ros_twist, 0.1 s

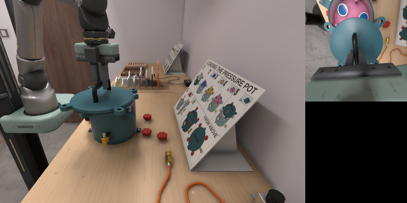R 459 -273 236, -1 0 -100, 99 -12 -1, 14. Base. Camera 619 -741 396, 0 91 -42, 100 1 1

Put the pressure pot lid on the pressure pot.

twist: {linear: {x: 0.000, y: 0.220, z: -0.008}, angular: {x: -0.02, y: 0.00, z: 0.36}}
gripper: {position: 0.000}
cmd_vel: {linear: {x: 0.000, y: 0.000}, angular: {z: 0.00}}
